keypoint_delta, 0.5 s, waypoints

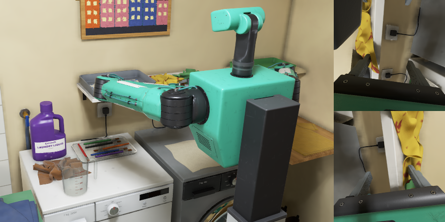R 123 701 2018, -55 42 72, -25 -91 34, 85. L 22 704 1913, -31 41 86, 13 91 -38, 85. Base. Camera 991, 2 38 93, 100 -5 0

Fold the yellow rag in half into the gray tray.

R500507500 L500501500499498501500506499 B500500500
